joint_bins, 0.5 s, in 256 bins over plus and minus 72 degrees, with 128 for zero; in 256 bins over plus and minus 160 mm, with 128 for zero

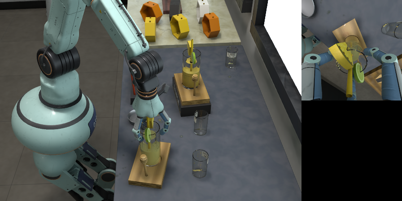R joints 45 12 112 8 51 20, 295 -297 159, 0 1 -100, 34 -94 -1, 64, tips 0 -40 146, 35 20 146, -35 20 146. Torso joints 272. Base. Camera 306 -1176 997, 0 78 -63, 100 -3 -4

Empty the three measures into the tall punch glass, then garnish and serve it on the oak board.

128 129 128 128 127 128 128 128 115 130 144 137 131 113 137 131 128 128 128 128
